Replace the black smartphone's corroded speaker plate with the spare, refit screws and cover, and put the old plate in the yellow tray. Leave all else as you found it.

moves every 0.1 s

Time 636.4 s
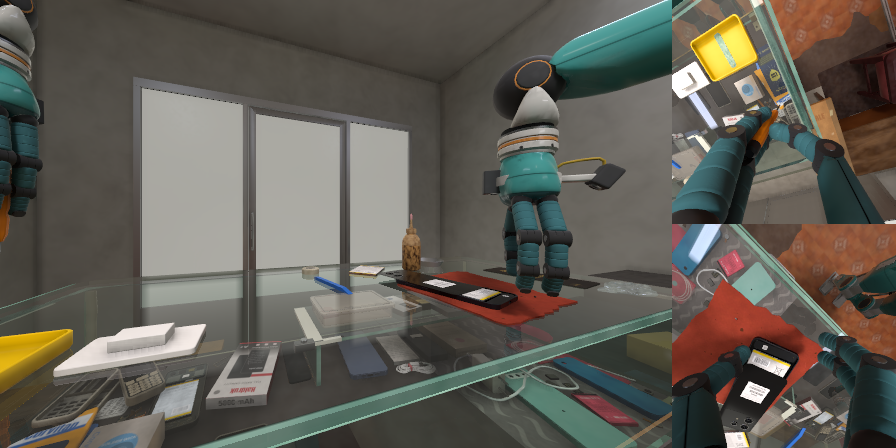C500 R560514321500600500456500410075t500454645i512546647m488546646e621446277 L402491312507600497401507512000t500493636i512478656m488485655e403448241 E478500

R499499500500507500500
hold
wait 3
R499500499 B500499500
R498500499 B500498500
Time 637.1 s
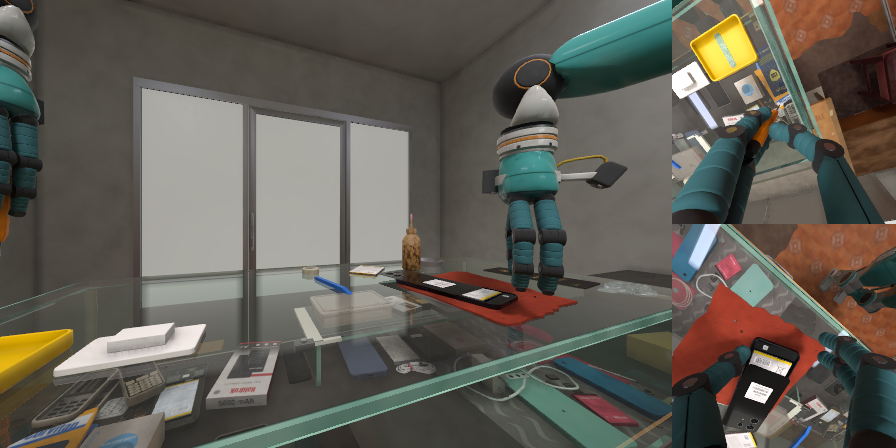C500 R560513321500600500453500412075t500454645i512546647m488546646e621445277 L402491312507600497401507512000t500493637i512478656m488485655e403448241 E478500

R498500500 B499497500
R497500500 B499497500
R496500499 B499496500
R495500499 B499495500
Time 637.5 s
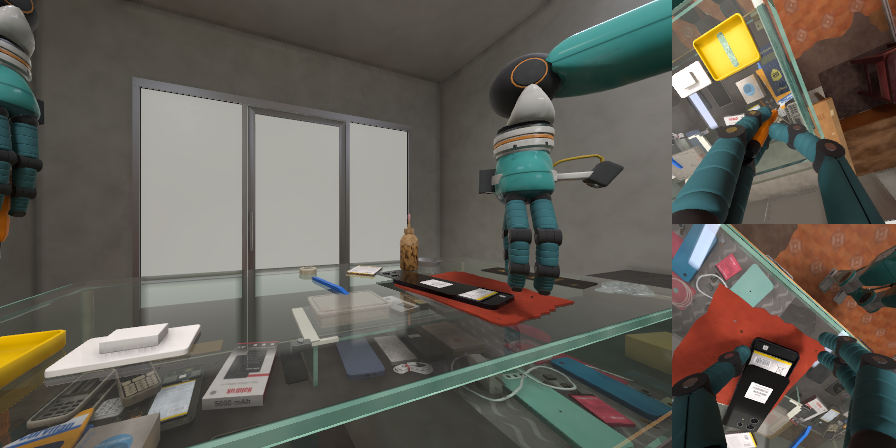C500 R558513320500600500453500412075t500454645i512546647m488546646e620445278 L402491312507600497401507512000t500493636i512478656m488485655e403448241 E478500

R494500499 B499495500
R494500499 B499494500
R493500499 B499493500
R493500499 B498493500
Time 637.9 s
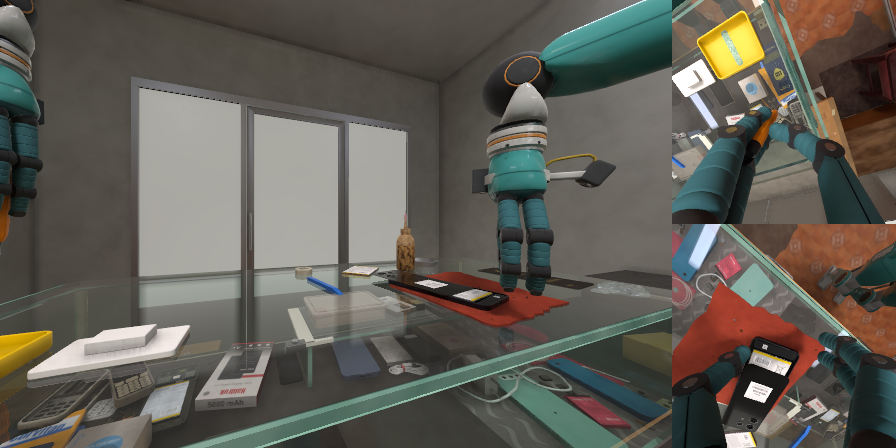C500 R555513320500600500453500412075t500454645i512546647m488546646e619444279 L402491312507600497401507512000t500493636i512478656m488485655e403448241 E478500

R493500499 B498492500
R491500498 B498491500
R491500499e491493504 B498491500
R490500499e492493505 B498490500
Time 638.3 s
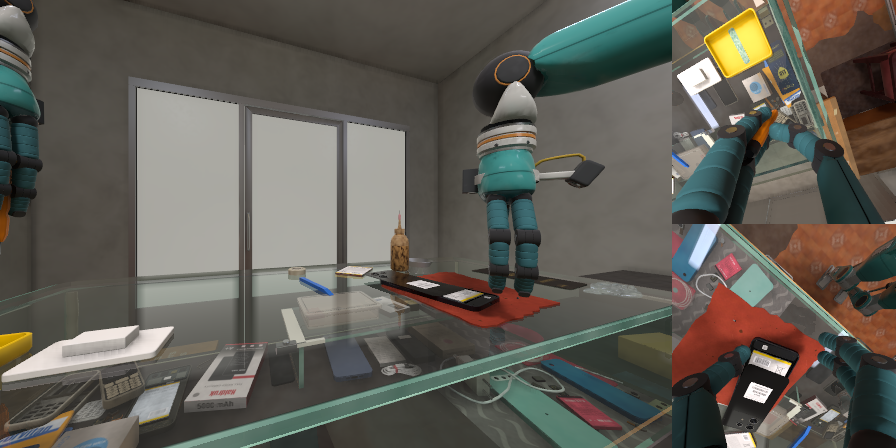C500 R552514319500600500453500412075t500454645i512546647m488546646e616443281 L402491312507600497401507512000t500493637i512478656m488485655e403448241 E478500

R489499498 B498490500
R489501498 B498489500
R488501498 B498488499
R488500498 B497488499
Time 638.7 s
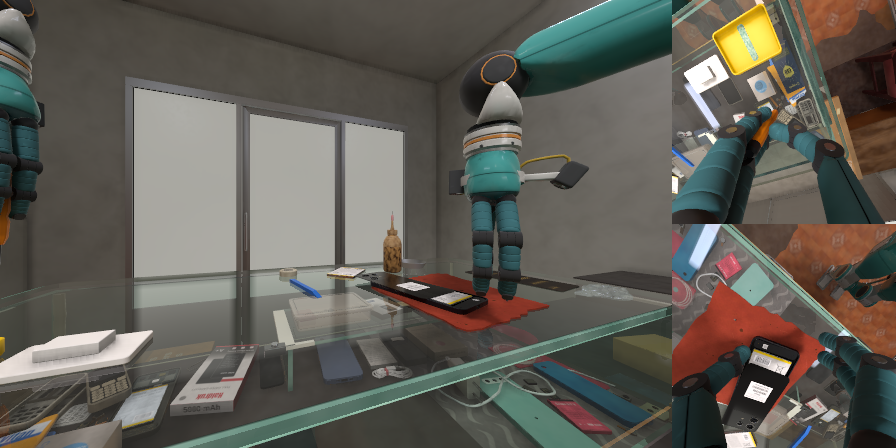C500 R547514318500600500453500412075t500454645i512546647m488546646e613441284 L402491312507600497401507512000t500493637i512478656m488485655e404448241 E478500

R488500498 B497488500
R486499497 B497487500
R486499498 B497486500
R486500499 B497486500
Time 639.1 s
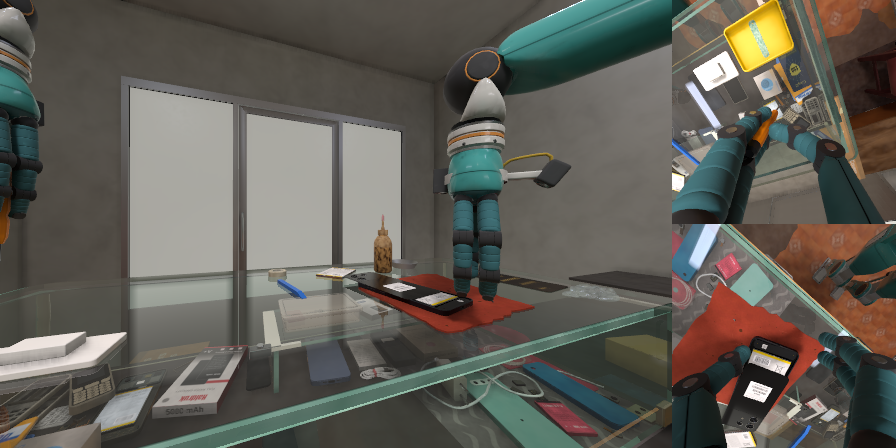C500 R541514317500600500453500412075t500454645i512546647m488546646e609440286 L402491312507600497401507512000t500493636i512478656m488485655e404448241 E478500

R486500498 B498486500
R485500497 B497485500
R484500497e485493506 B497485500
R485500497 B497485500
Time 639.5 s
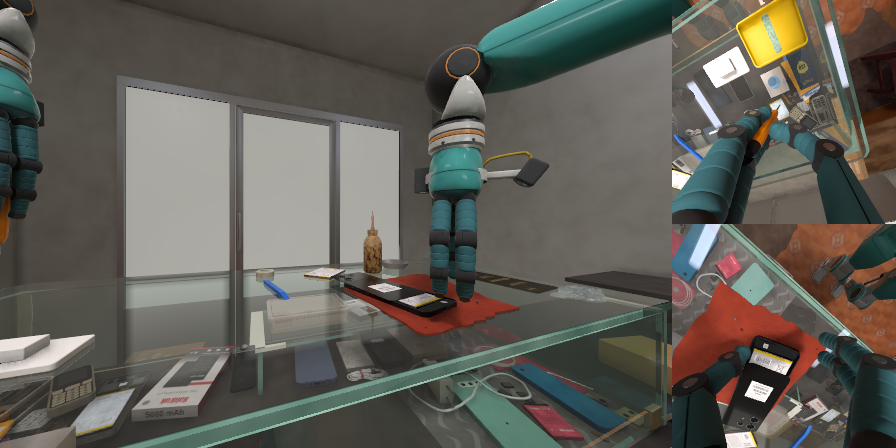C500 R534514316500600500453500412075t500454645i512546647m488546646e603438289 L402491312507600497401507512000t500493637i512478656m488485655e403448241 E478500

R484499497 B497484500
R483499497 B496484500
R484500497 B496484499
R484500497 B497484499
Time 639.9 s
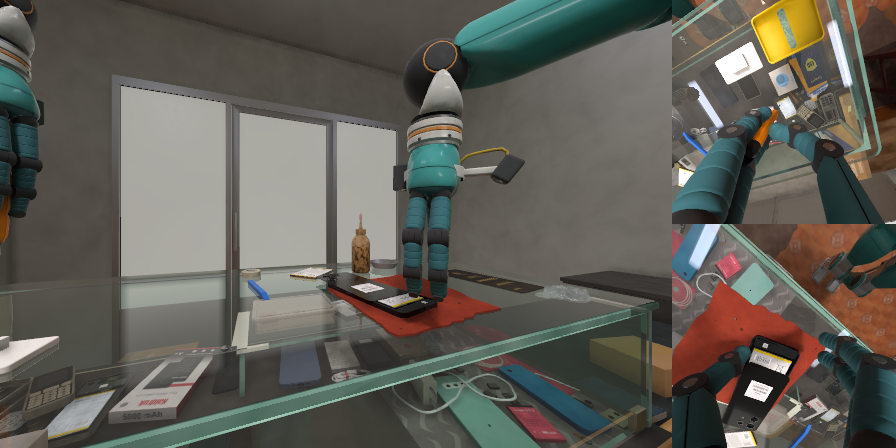C500 R527514314500600500453500412075t500454645i512546647m488546646e597436292 L402491312507600497401507512000t500493637i512478656m488485655e403448241 E478500

R483500497 B497483500
R483500498 B497483500
R483500497 B496483500
R483500497500499500500 B496483500
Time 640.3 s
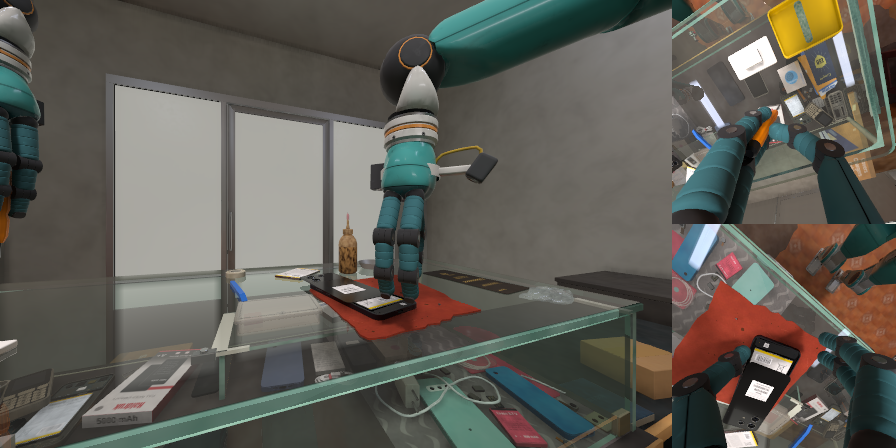C500 R520514313500600500453500412075t500454645i512546647m488546646e591435294 L402491312507600497401507512000t500493636i512478656m488485655e403448241 E478500

R483500497e482495504 B496483500
R483500497500500500500 B497483500
R482500497 B497483500
R482499498 B497483500
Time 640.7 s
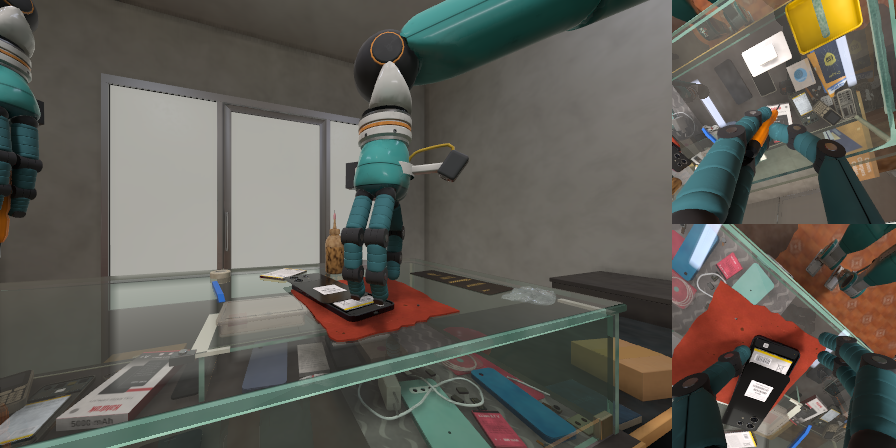C500 R512514312500600500454500411075t500454645i512546647m488546646e583433296 L402491312507600497401507512000t500492636i512478656m488485655e403448241 E478500

R483499497 B496483499
R484500496 B496484499
R483500497 B496484500
R483500497 B497484500
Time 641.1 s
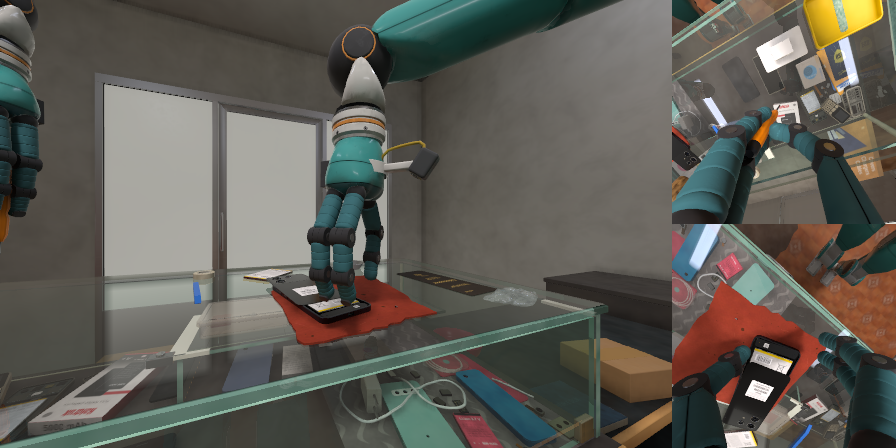C500 R505514310500600500454500411075t500454645i512546647m488546646e576433298 L402491312506600497401507512000t500493637i512478656m488485655e403448241 E478500

R483500497e484497501 B497483500
R484500498e483496500 B497483500
R484500498 B497484500
R484500497 B496485500
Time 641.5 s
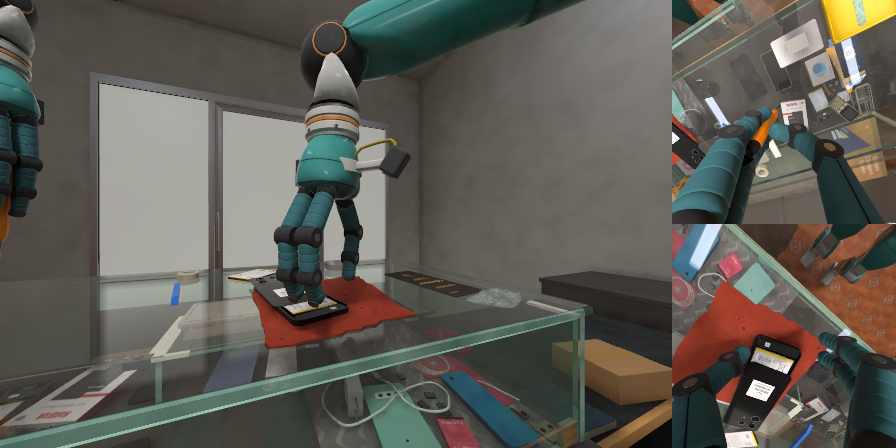C500 R497514309500600500454500411075t500454645i512546647m488546646e569432298 L402491312506600497401507512000t500493637i512478656m488485655e403448241 E478500

R484500496 B496485500
R485499497 B497485500
R486500498 B497485500
R486501498 B497486500
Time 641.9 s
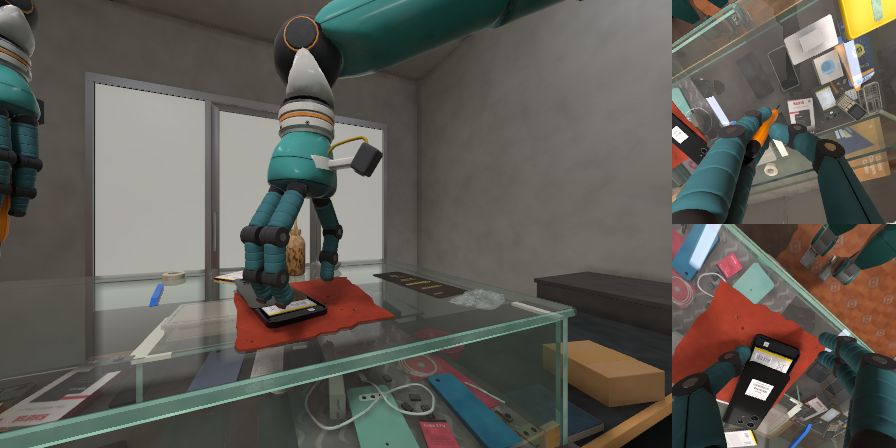C500 R491514308500600500454500411075t500454645i512546647m488546646e563432299 L402491312507600497401507512000t500493636i512478656m488485655e403448241 E478500

R486500497 B497486499
R485499497 B497487499
R487500498 B498487500
R488500498e487499498 B498487500
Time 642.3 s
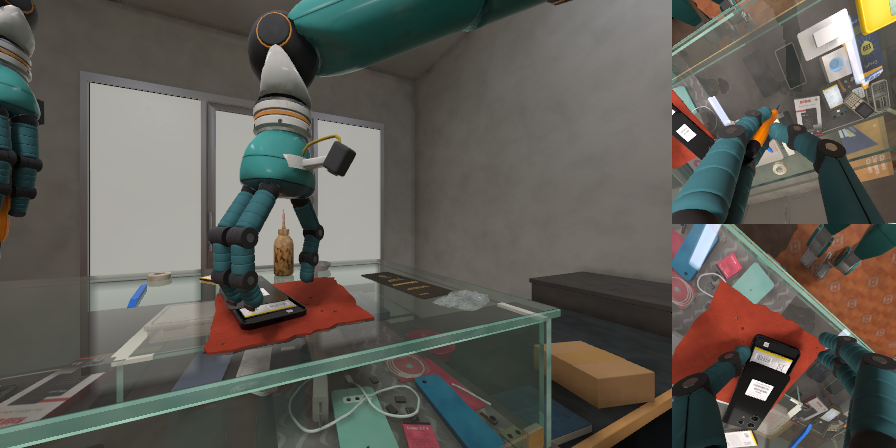C500 R485514306500600500454500411075t500454645i512546647m488546646e557433299 L402491312506600497401507512000t500493636i512478656m488485655e403448241 E478500

R488500499e488498497 B498488500
R489499498 B497489500
R489500497 B497489500
R489500498 B498490500
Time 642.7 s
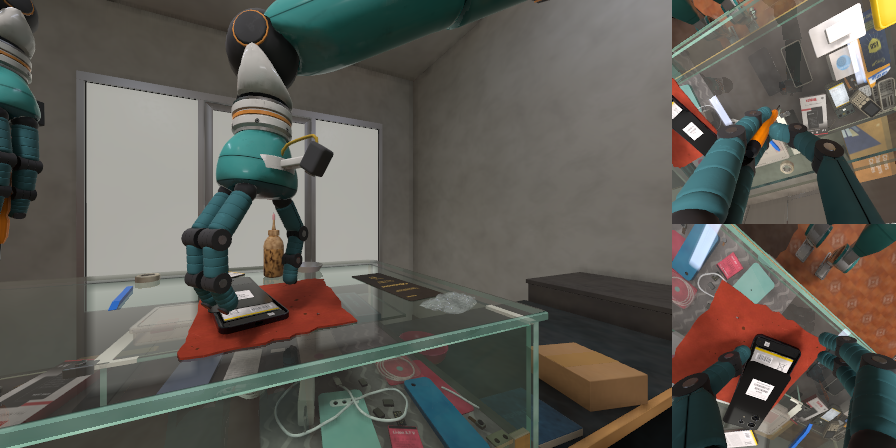C500 R480514305500600500454500411075t500454645i512546647m488546646e552433298 L402491312507600497401507512000t500493637i512478656m488485655e404448241 E478500

R490500499 B498491500
R490501499 B498491500
R491500498 B498491500
R493499498 B499492500
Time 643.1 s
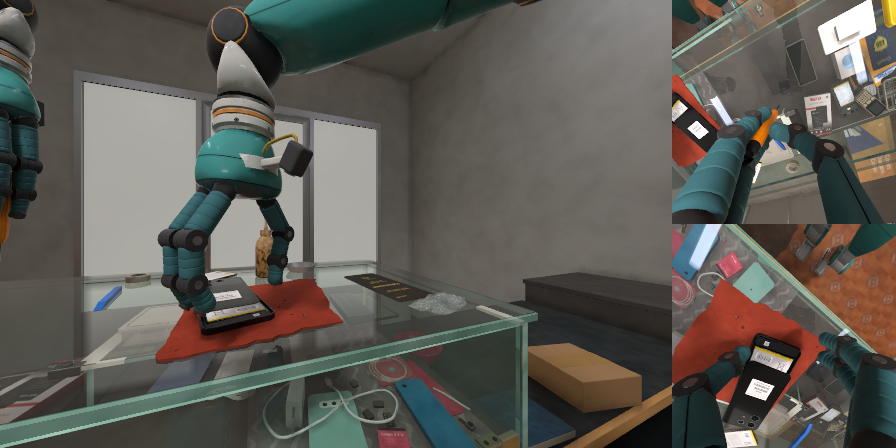C500 R476514305500600500454500411075t500454645i512546647m488546646e548434298 L402491312507600497401507512000t500493637i512478656m488485655e403448241 E478500

R494500499 B499493500
R493501499 B499494500
R493500499 B499494500
R494499499 B499495500
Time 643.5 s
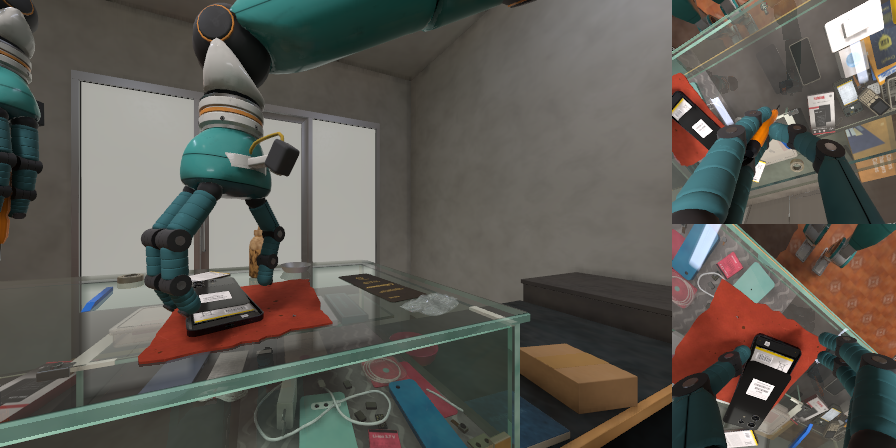C500 R473514304500600500454500411075t500454645i512546647m488546646e546435298 L402491312507600497401507512000t500493636i512478656m488485655e403448241 E478500

R496500499 B499496500
R497500499 B499496500
R497500499
R498500500 B499498500
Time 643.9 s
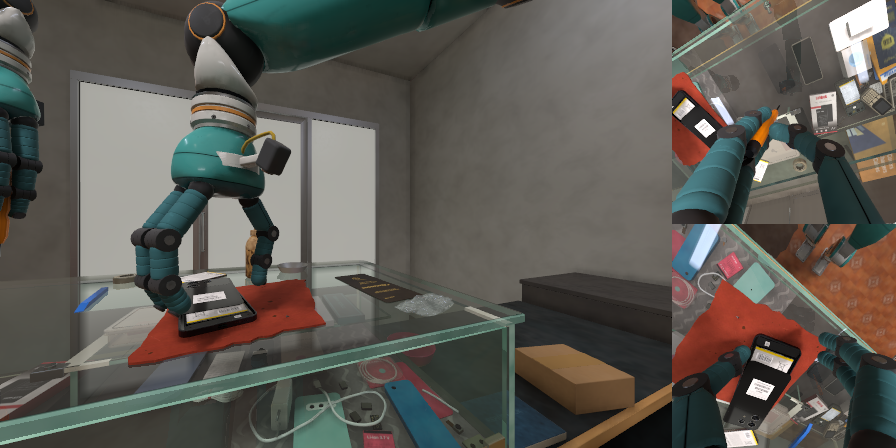C500 R471514304500600500454500411075t500454645i512546647m488546646e544435297 L402491312506600497401507512000t500493636i512478656m488485655e403448241 E478500

R498500500
hold
hold
hold
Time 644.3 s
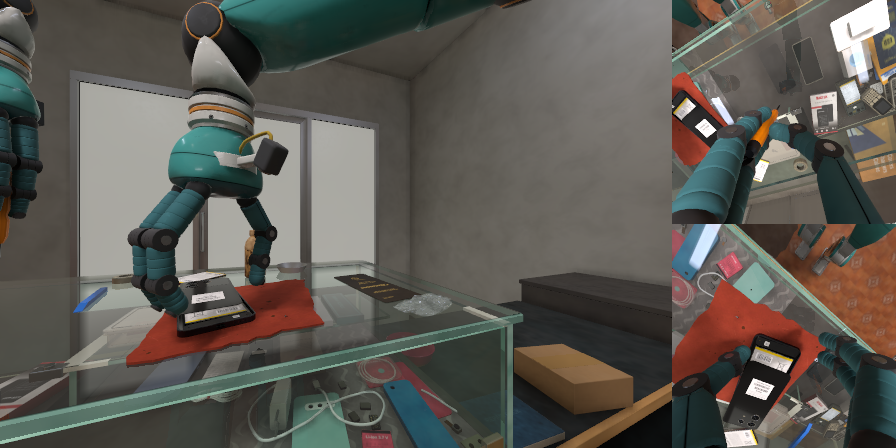C500 R471514304500600500454500411075t500454645i512546647m488546646e544435297 L402491312507600497401507512000t500493637i512478656m488485655e403448241 E478500

R502499498504500506500
R505499495507500513500
R507498494508500516500
R507498494508500516500 L504500499
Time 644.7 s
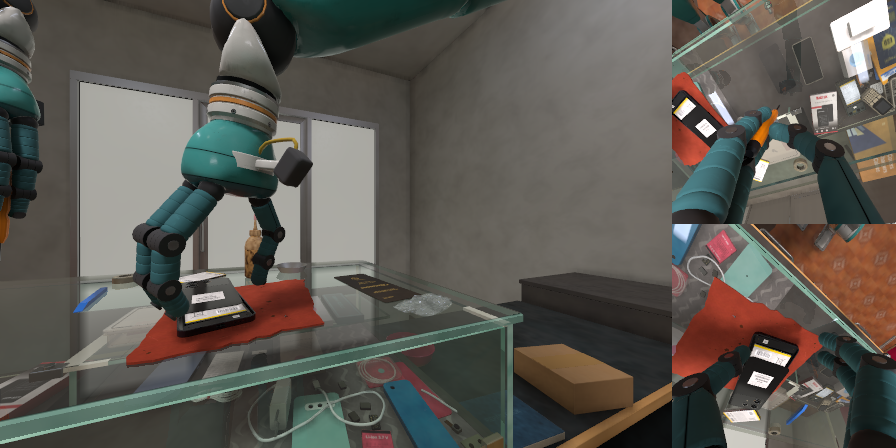C500 R472513302481598510454500411075t500454645i512546647m488546646e553432297 L402491312507600497401507512000t500493636i512478656m488485655e403448241 E478500

R505499495509500515500 L518501498
R504501496509500515500e524491495 L533501496
R504502497508500515500e522492495 L541500495
R504503497508500515500 L542500495
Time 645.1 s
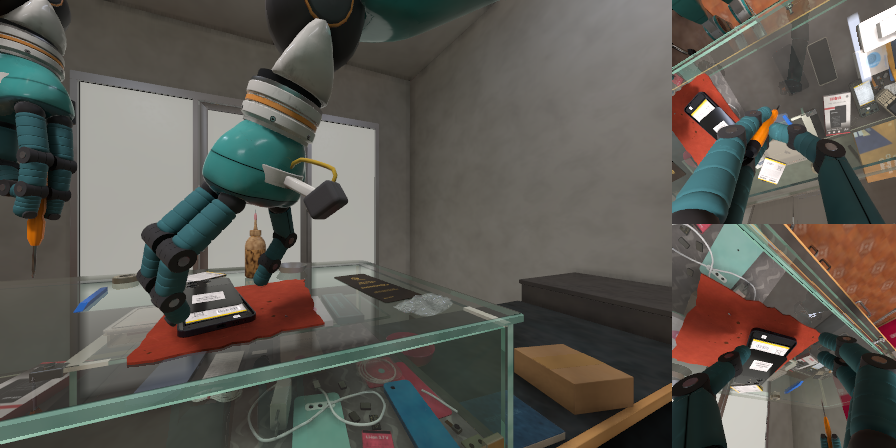C500 R474514301459589521454500411075t500454645i512546647m488546646e564428296 L417491311506600497401507512000t500493636i512478656m488485655e403446239 E478500

R503504497508500515500 L542501496
R503505498508499515500 L542501496
R503506500508499515500 L542501495
R502506500508500515500 L543501495
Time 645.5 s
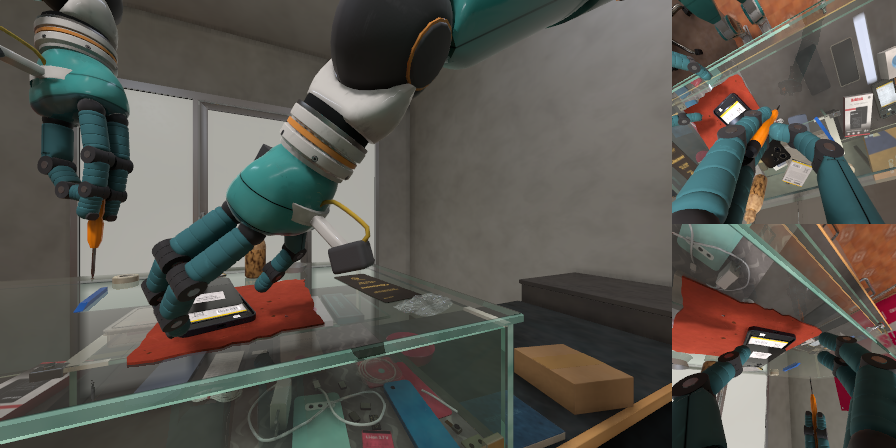C500 R474516300440574530455500411075t500454645i512546647m488546646e572433298 L435492309507600497401507512000t500493637i512478656m488486655e405444240 E478500

R501503500506500510500 L542501495
L541501496
L541501495
R499500500 L538502495
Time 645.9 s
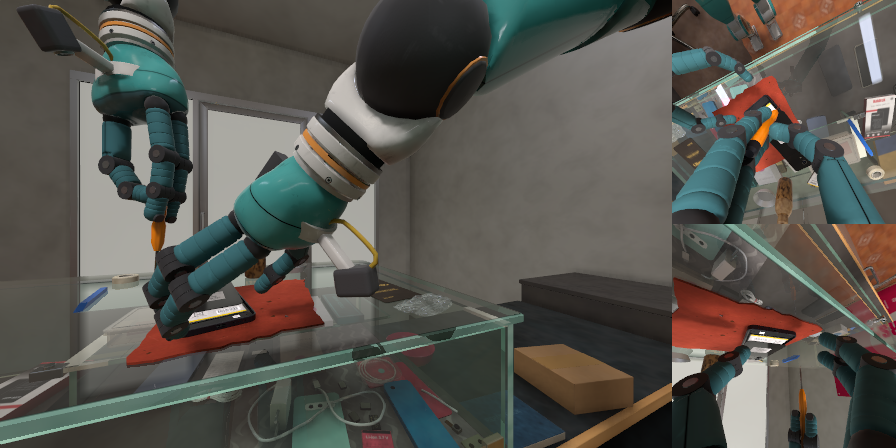C500 R474516300436569533455500411075t500454645i512546647m488546646e575438301 L454492307507600497401507513000t500493637i512478656m488485655e411443244 E478500

L529505497
L518509499
L508513499
L502514499
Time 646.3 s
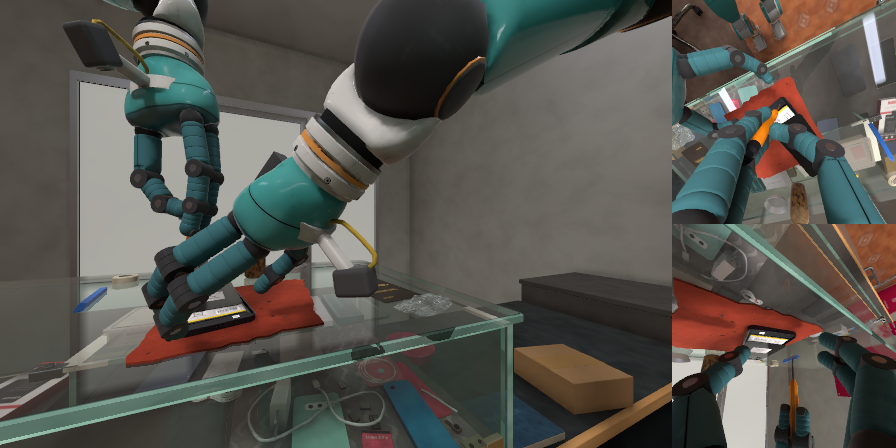C500 R474516300436569532455500411075t500454645i512546647m488546646e575438301 L461497306507600497401507512000t500493636i512478656m488485655e414443246 E478500

L500514500
L500513501
L500508500
hold
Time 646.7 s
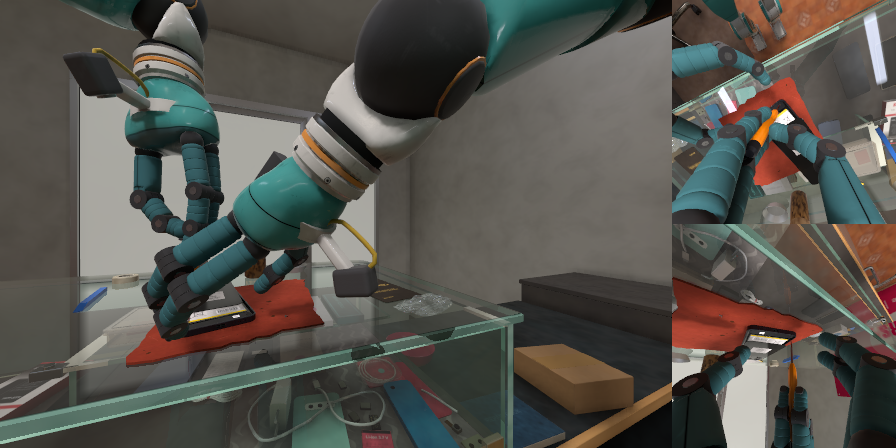C500 R474516300436569532455500411075t500454645i512546647m488546646e575438301 L461501306507600497401507513000t500492636i512478656m488485655e413446247 E478500

L500500500
hold
hold
L499501501
L498502501
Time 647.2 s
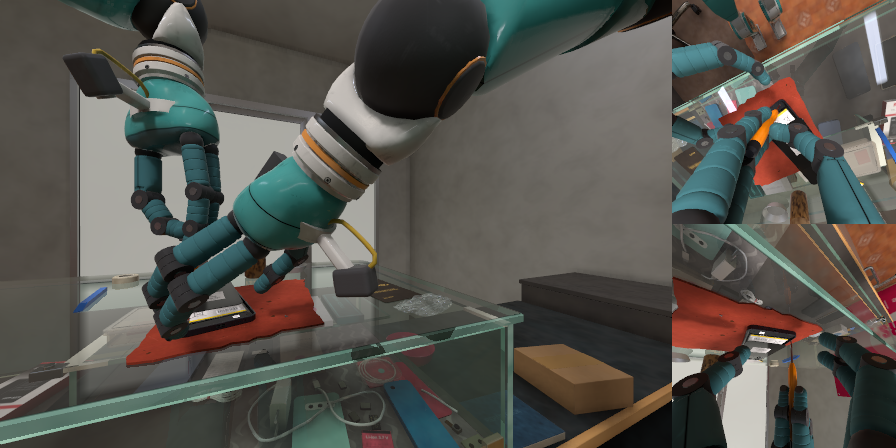C500 R474516300436569533455500411075t500454645i512546647m488546646e575438301 L460501306507600497401507513000t500493637i512478656m488486655e413446247 E478500

L498503501
L499503501
hold
hold
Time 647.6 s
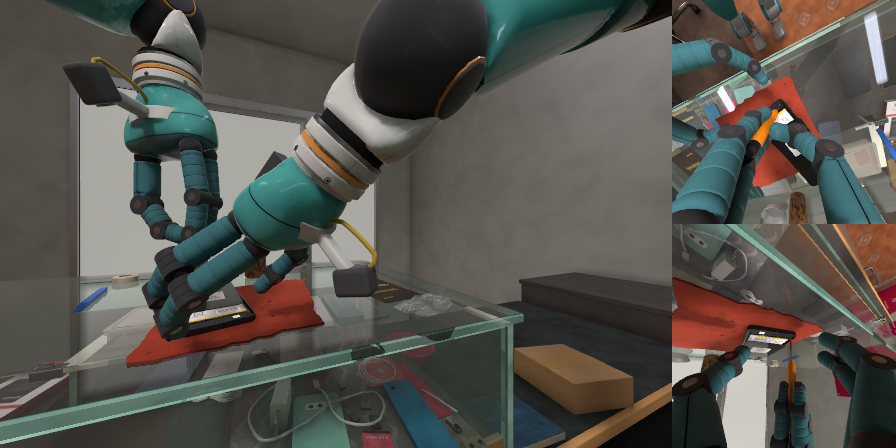C500 R474516300436569533455500411075t500454645i512546647m488546646e575438301 L460502307507600497401507512000t500493636i512478656m488485655e412446247 E478500

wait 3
L501500500
hold
L501500499
hold
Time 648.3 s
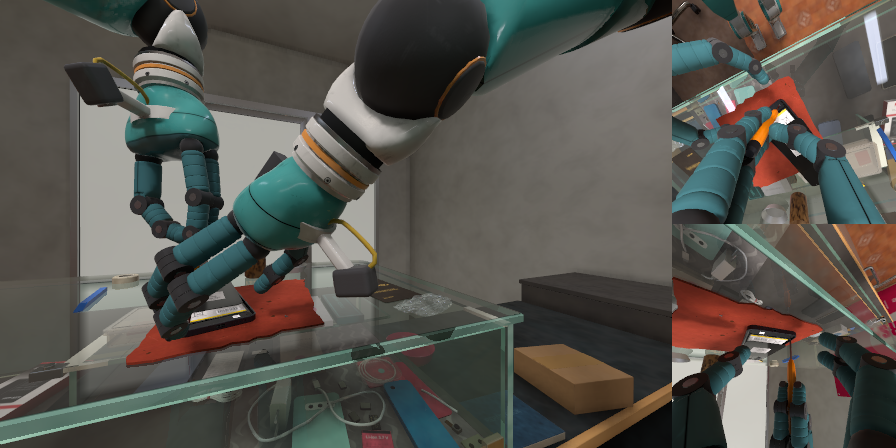C500 R474516300436569532455500411075t500454645i512546647m488546646e575438301 L460503306507600497401507513000t500493636i512478656m488485655e412446247 E478500

L500501500
L500502500500499500500
hold
hold
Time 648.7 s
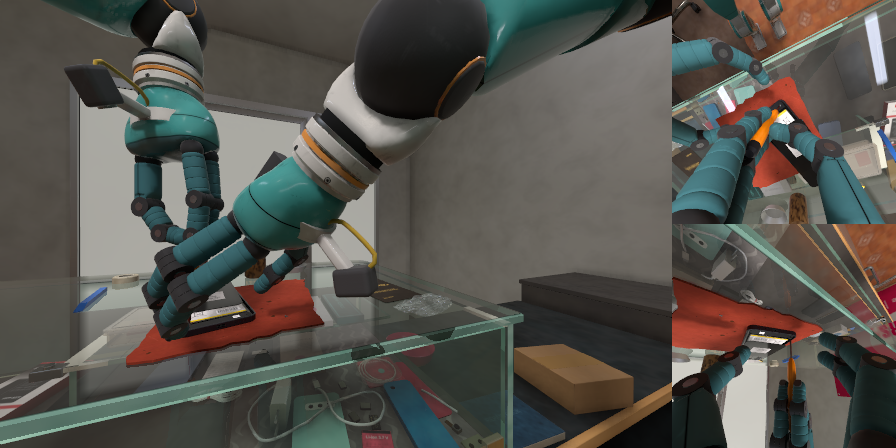C500 R474516300436569533455500411075t500454645i512546647m488546646e575438301 L460503306507600497401507512000t500493637i512478656m488486655e412446247 E478500

hold
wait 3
L499500501
hold
hold
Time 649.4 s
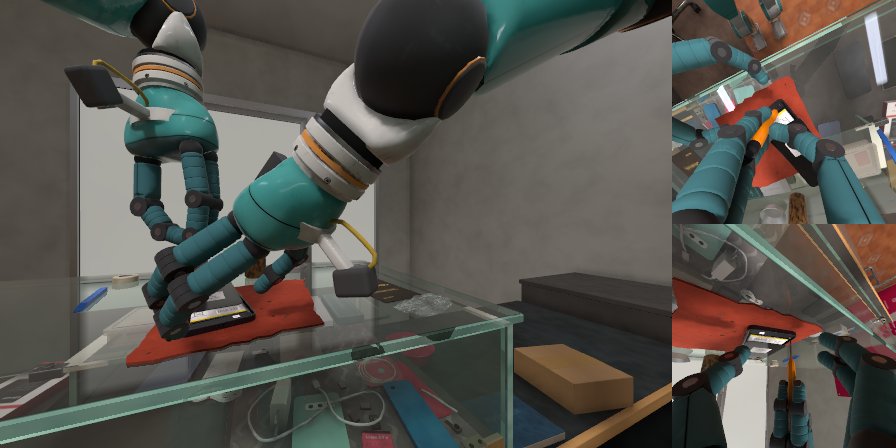C500 R474516300436569532455500411075t500454645i512546647m488546646e575438301 L460503307507600497401508512000t500493636i512478656m488485655e412447247 E478500

L500501500
L500502500
L500503500
hold
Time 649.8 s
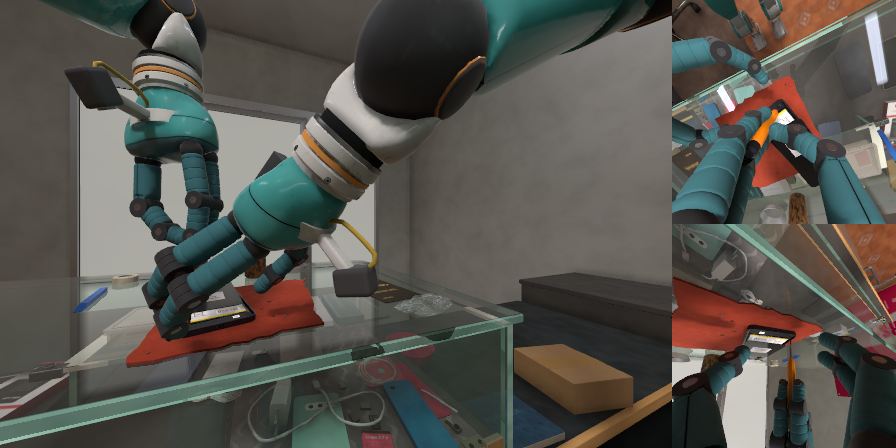C500 R474516300436569533455500411075t500454645i512546647m488546646e575438301 L460503307507600497401508512000t500492636i512478656m488485655e412447247 E478500

L499503500
hold
hold
hold
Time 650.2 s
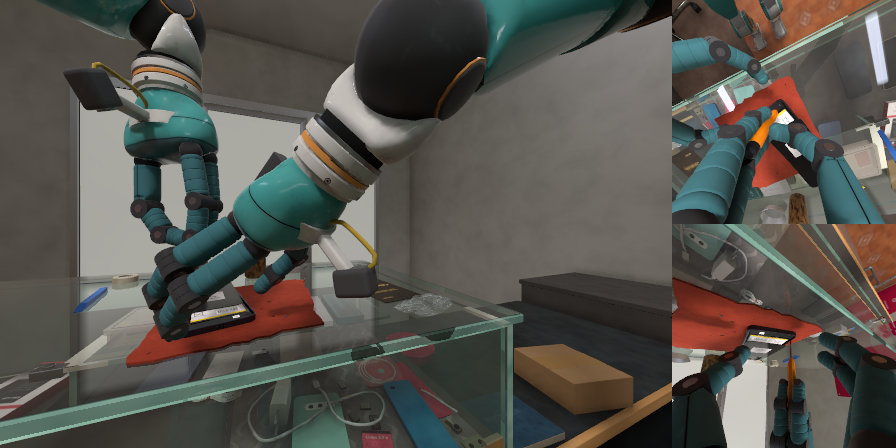C500 R474516300436569532455500411075t500454645i512546647m488546646e575438301 L460503307508600497401508512000t500492636i512477656m488486655e412447247 E478500

L500503500
L500504500500504500500
L501504502500522500500
L502503505500541500500
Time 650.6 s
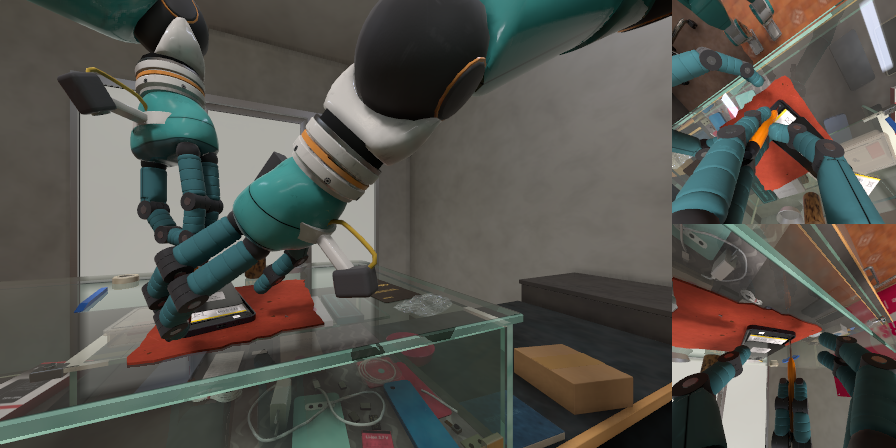C500 R474516300436569533455500411075t500454645i512546647m488546646e575438301 L460504307507600496406508534000t500492636i512477656m488486655e413448248 E478500

L504503506500550500500
L505503505500552500500
L505503504500553500500
L505500503500553500500
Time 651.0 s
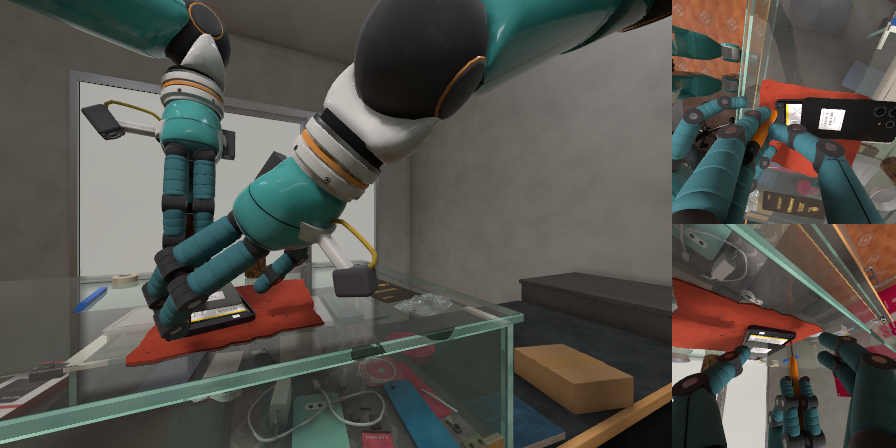C500 R474516300436569533455500411075t500454645i512546647m488546646e575438301 L462504309502600492457508590000t500492636i512477656m488486655e417452252 E478500

L506500501500552500500
L506500501500549500500
L504500500500530500500
hold
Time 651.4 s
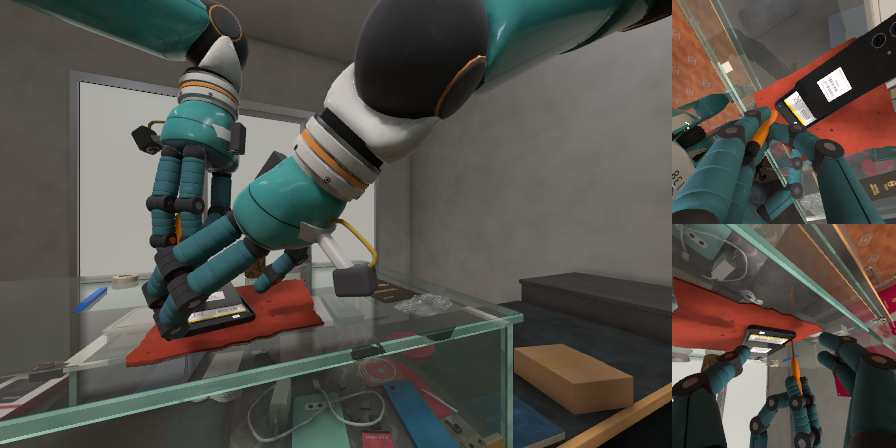C500 R474516300436569533455500411075t500454645i512546647m488546646e575438301 L464504309498600493512508599000t500492636i512477656m488486655e420453254 E478500

L500500500
L500500500500500500500
hold
hold
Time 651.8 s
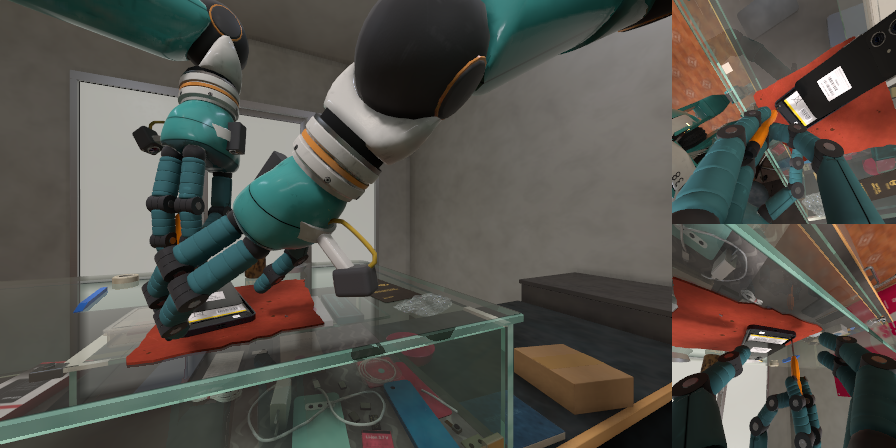C500 R474516300436569533455500411075t500454645i512546647m488546646e575438301 L464504309498600493512508599000t500492636i512477656m488486655e420453254 E478500

hold
hold
hold
hold
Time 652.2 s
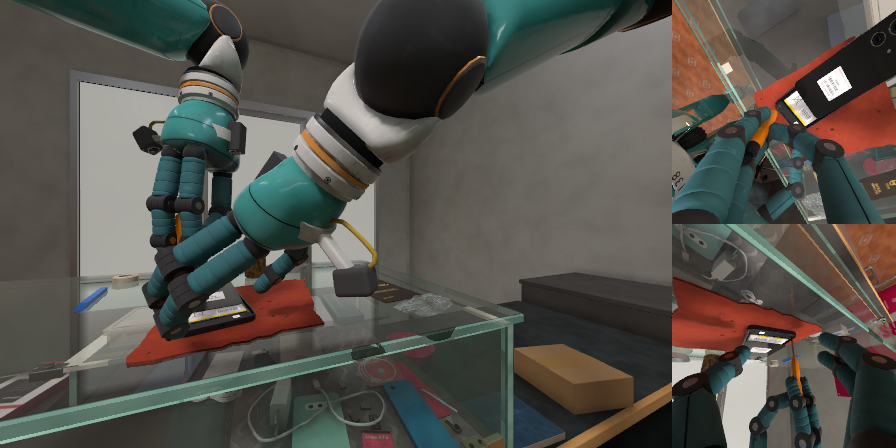C500 R474516300436569533455500411075t500454645i512546647m488546646e575438301 L464504309498600493512508599000t500492636i512477656m488486655e420453254 E478500

L500498500
L500496500
L500496500
L499496500500497500500
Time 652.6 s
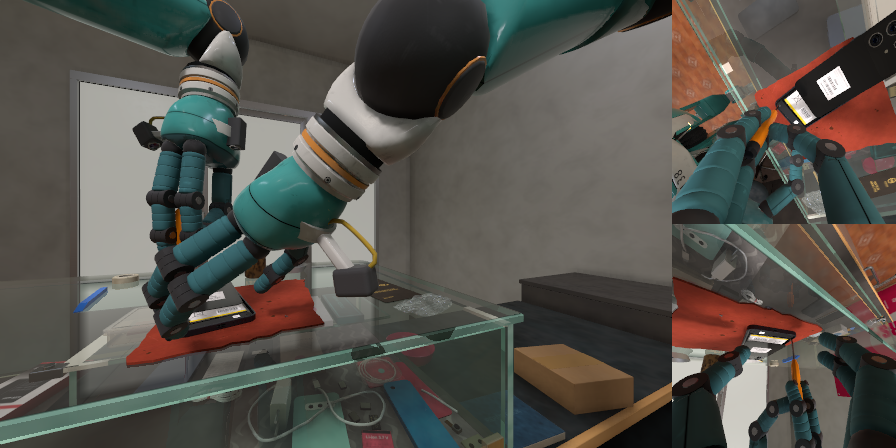C500 R474516300436569533455500411075t500454645i512546647m488546646e575438301 L464503309498600493511508599000t500492636i512477656m488486655e420453254 E478500

L497497500500478500500e498493497
L495498500500458500500
L493499499500449500500
L493499498501449501500
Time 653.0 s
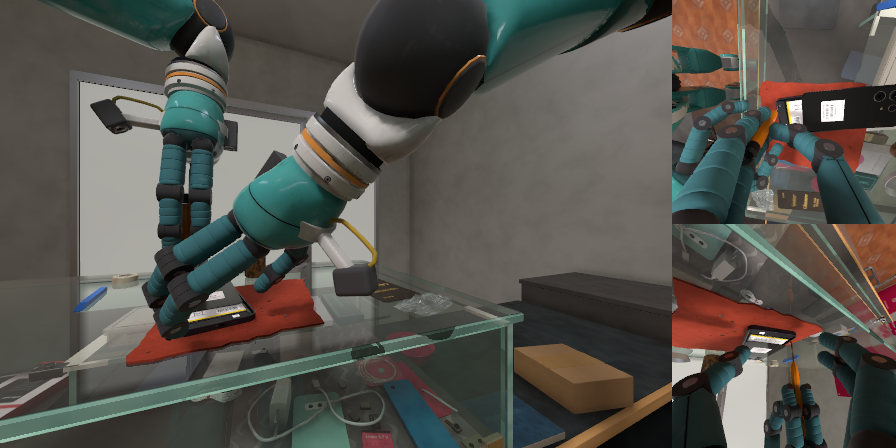C500 R474515300436569532455500411075t500454645i512546647m488546646e575438301 L462502309502600493452508588000t500492636i512477656m488486655e418450252 E478500

L494500496500449501500
L496500495500448500500
L497500495500447500500
L497500495500452500500
